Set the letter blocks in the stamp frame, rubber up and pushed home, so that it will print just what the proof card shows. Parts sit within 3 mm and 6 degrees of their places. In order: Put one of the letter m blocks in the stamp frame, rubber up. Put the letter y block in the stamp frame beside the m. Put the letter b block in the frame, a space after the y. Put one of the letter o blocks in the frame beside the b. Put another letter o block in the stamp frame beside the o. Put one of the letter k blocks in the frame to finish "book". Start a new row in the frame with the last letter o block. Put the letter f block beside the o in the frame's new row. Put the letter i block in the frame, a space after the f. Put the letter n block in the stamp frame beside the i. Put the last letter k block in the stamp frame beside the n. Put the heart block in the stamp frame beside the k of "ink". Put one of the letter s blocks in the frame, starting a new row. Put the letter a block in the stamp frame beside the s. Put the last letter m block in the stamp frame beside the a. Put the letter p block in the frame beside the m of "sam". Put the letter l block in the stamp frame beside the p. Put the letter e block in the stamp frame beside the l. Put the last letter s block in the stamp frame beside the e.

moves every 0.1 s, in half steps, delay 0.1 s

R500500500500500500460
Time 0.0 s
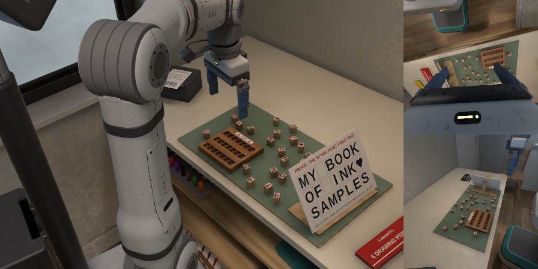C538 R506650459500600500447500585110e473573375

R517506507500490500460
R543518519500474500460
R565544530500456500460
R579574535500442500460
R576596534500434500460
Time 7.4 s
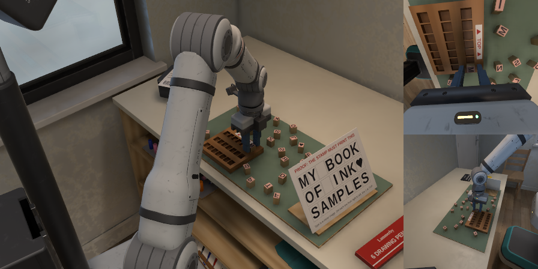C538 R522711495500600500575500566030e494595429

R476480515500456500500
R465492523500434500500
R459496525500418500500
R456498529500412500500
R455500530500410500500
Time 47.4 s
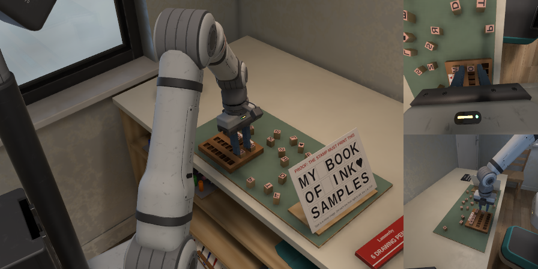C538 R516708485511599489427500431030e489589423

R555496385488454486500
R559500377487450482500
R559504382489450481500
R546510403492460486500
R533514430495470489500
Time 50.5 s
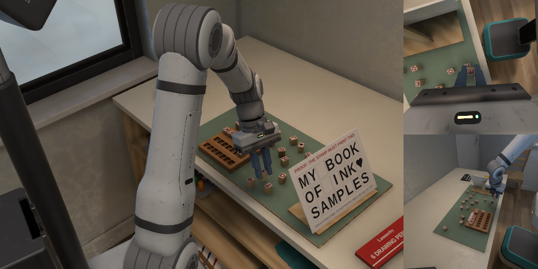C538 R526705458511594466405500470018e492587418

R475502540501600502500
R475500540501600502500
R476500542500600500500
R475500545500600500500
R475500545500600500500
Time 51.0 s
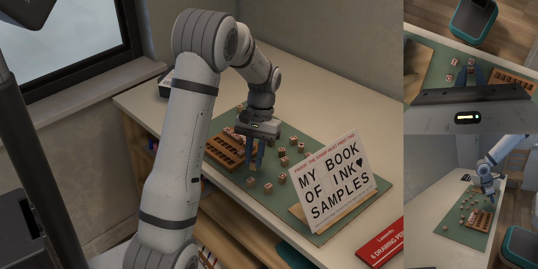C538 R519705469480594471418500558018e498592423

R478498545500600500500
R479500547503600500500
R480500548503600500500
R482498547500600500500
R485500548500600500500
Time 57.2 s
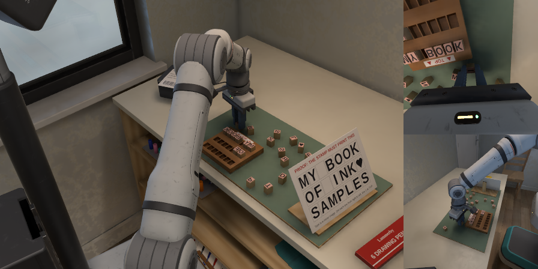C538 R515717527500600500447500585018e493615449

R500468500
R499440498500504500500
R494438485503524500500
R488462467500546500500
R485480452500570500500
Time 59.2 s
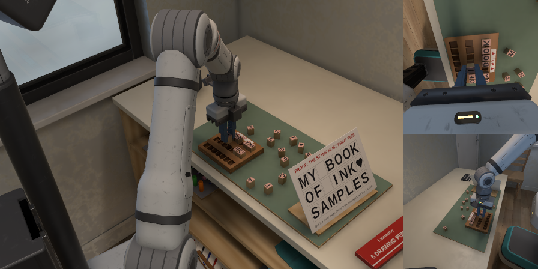C538 R506709499500600500576500565018e487593429

R500518500
R500516500
R500516500
R499518498
R499520498
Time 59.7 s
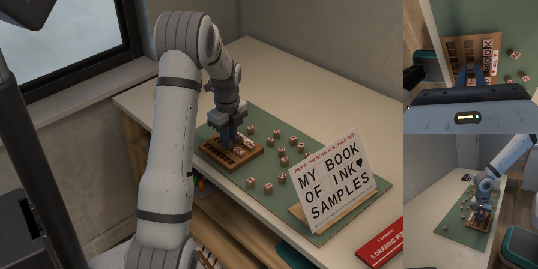C538 R506713499500600500576500565018e487595431

R500514500
R500504500
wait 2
R500502500500500500512
R500500500
hold
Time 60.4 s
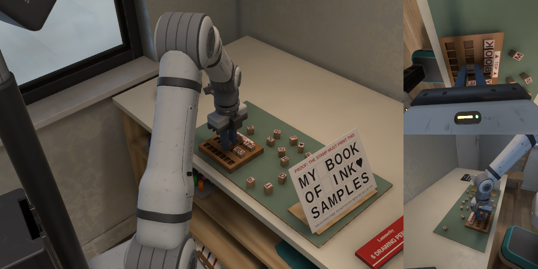C538 R506715499500600500576500565025e487596432

hold
hold
hold
R500480500
R503462500500496500500
R515464504500478500500
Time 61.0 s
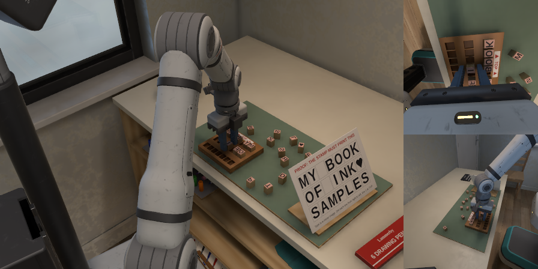C538 R506712499500600500576500565030e487594430

R529480506500458500500
R544492510500436500500
R551496510500420500500
R557498511500414500500
R558500513500412500500
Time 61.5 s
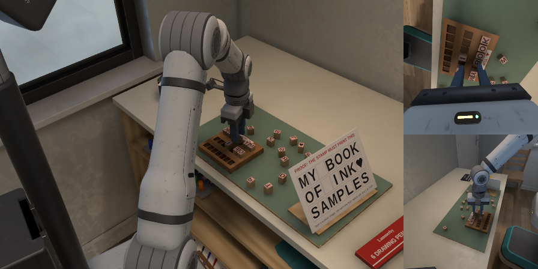C538 R516708501500600500534500594030e492596431

R558500513500412500500
R558502513502412499500
R558506513502412499500
R555510512500416500500
R546514509500430500500
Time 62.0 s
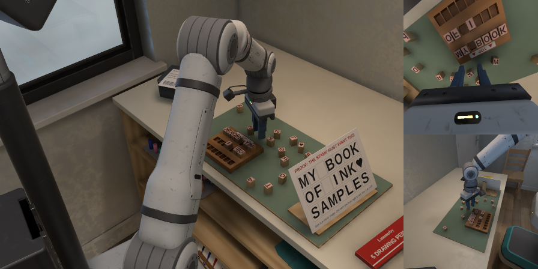C538 R532709505499600500450500586030e500601434

R533514506500450500500
R517508503500472497500
hold
hold
hold
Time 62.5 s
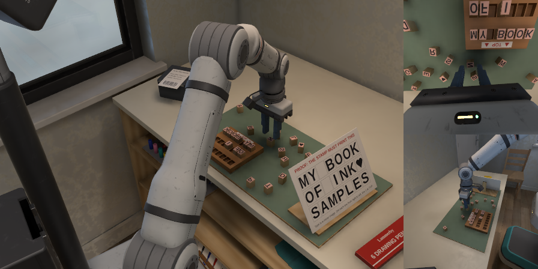C538 R537711506500600500430500572030e502603435

R503516500
R503530500
R503532500
R502520499500500500470
R499512498
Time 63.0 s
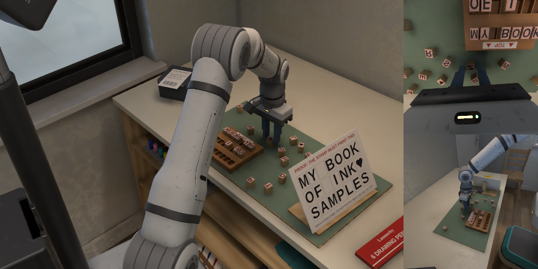C538 R537716506500600500430500572030e504606437

hold
R500502500
hold
hold
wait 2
R500470500
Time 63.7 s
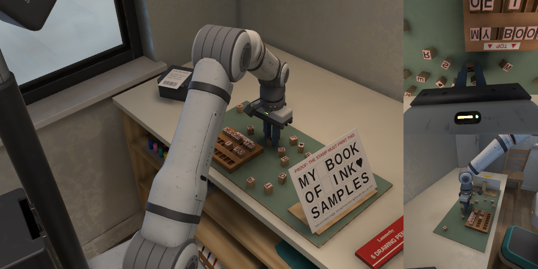C538 R537717506500600500430500572018e504606438

R497442500500496500500
R479438498500476500500
R459456497500450500500
R439478497500426500500
R425490495498408501500
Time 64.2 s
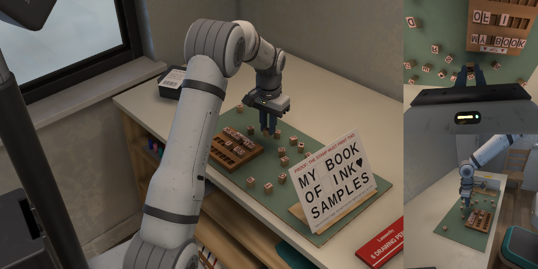C538 R532706505500600500415500553018e498599433

R419498494498402501500
R418500495500400500500
R418500495500400500500
R421502492500404500500
R435504495500422500500
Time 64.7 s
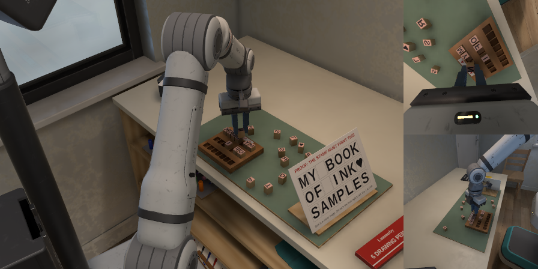C538 R508706504501600500409500458018e488595431

R453504496501442502500
R476502497500468503500
hold
R500500500
hold
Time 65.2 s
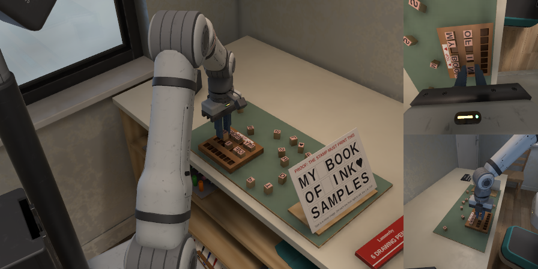C538 R502707503499600500424499435018e485594431

R500502500
R500516500
R501530502500502500500
R501532502
R500524500
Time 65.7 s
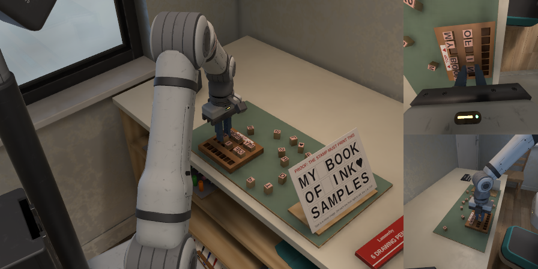C538 R502712503499600500423499436018e486596433

R499518498502500499500
R500520500
R500514500
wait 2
R500502500500500500512
R500500500
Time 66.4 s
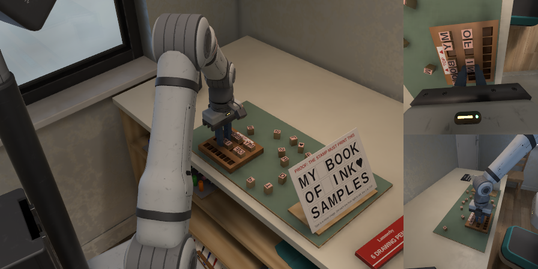C538 R502714503500600500423500436018e486597434

hold
hold
hold
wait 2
R500480500
R506462498499502498500
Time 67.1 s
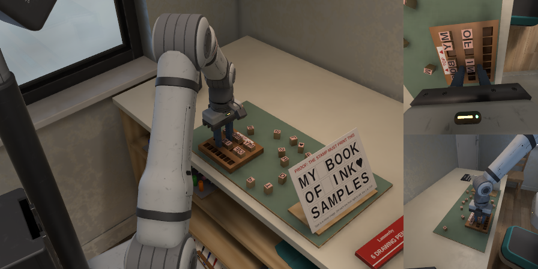C538 R502714503500600500423500436030e486596434

R531464492496506498500
R561480486494512495500
R594494480490518493500
R612498474487522492500
R621498473487524492500
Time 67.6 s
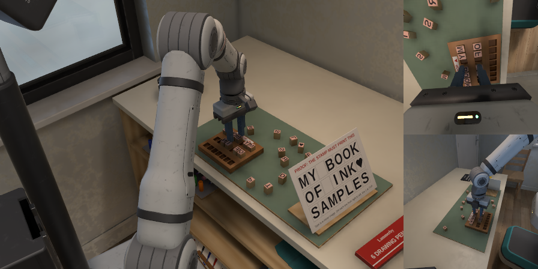C538 R517708500504600495417500444030e493597432

R621500470487526492500
R621500470484526492500
R621500470484524492500
R621500470485524493500
R620500469485524493500
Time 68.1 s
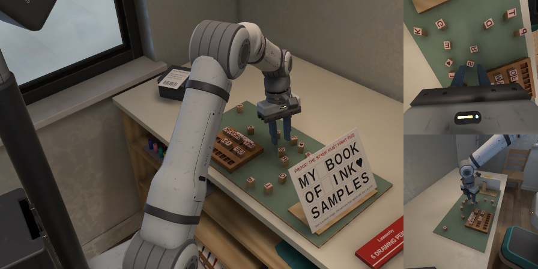C538 R549708492507598480406499465030e508605434

R621504470484524494500
R615508472484524494500
R594512477488520496500
R566514482490514497500
R535510490
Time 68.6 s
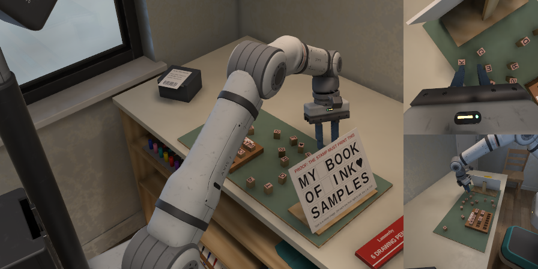C538 R577710485504594467401499485030e523619438

hold
hold
hold
R503516493
R502530486
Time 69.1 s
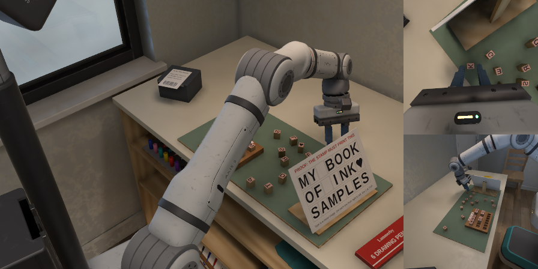C538 R580711484505594465401500486030e524620438

R501530484
R500522490500500500470
R501512494
R500506497
R500502500
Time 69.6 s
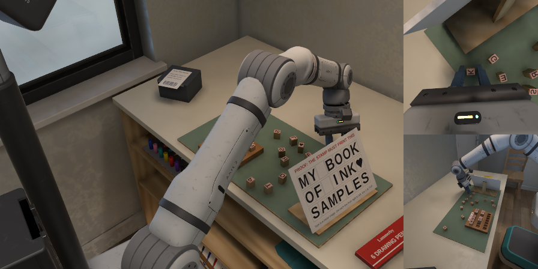C538 R581717481505594465401500486020e525621438

hold
hold
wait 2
R497458517
R490422531500504500500
R466432529500524500500
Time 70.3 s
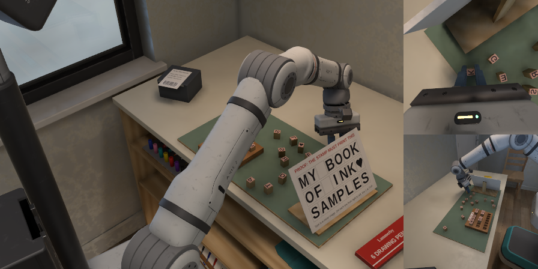C538 R580711483505594465401500486018e524620438

R442472519500550500500
R415494519500574500500
R395496521500590500500
R385498525500598503500
R385498528500600503500
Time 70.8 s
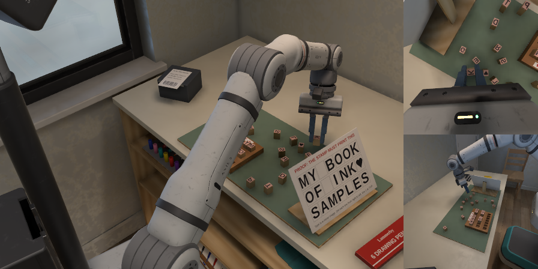C538 R557705490483594470414501551018e518616438

R388500528501600502500
R388498528501600502500
R389498530501600502500
R390498532500600500500
R393498532500600500500
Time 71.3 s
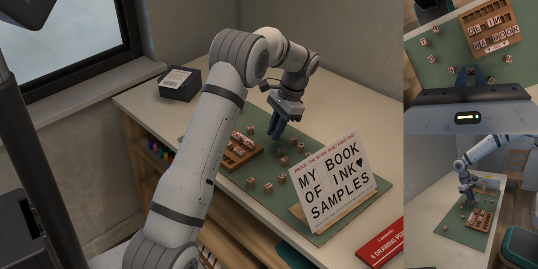C538 R531705498466594492479500598018e508603433

R394498531503600500500
R397500531503600500500
R400500529500598500500
R420502522500580500500
R443504516502558499500
